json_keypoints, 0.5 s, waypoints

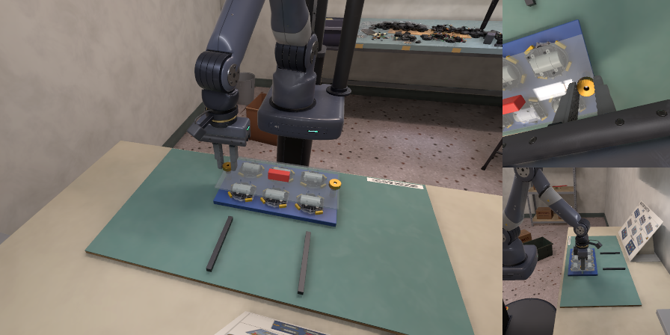R 465 -98 71, 1 0 -100, 2 -100 0, 23. Base. Camera 938 106 476, -74 -22 -63, -27 96 -3
{"arm": {"points": [464.2, -98.0, 191.4, 464.5, -76.0, 71.5, 465.3, -119.3, 71.4]}, "base": [0.0, 0.0, 0.000]}

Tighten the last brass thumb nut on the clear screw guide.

{"arm": {"points": [465.2, -98.9, 190.5, 447.2, -78.2, 70.6, 483.9, -118.4, 70.5]}}
